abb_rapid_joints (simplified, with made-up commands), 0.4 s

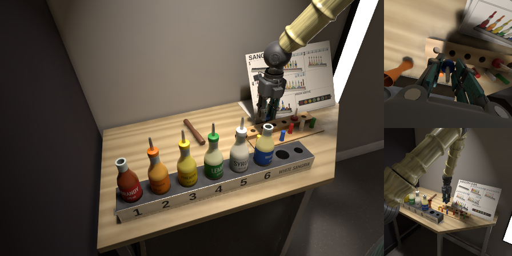R joints 140 28 8 113 -49 -35 49, 674 -335 113, 1 1 -100, -34 -94 -1, 28. Torso joints 603. Camera 208 276 623, 68 -40 -61, -55 -84 -6
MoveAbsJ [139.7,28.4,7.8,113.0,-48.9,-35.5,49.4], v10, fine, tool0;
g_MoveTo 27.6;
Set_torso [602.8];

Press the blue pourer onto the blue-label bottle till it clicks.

MoveAbsJ [148.8,26.4,10.2,119.7,-46.2,-39.9,52.7], v300, fine, tool0;
g_MoveTo 0.0;
Set_torso [601.6];
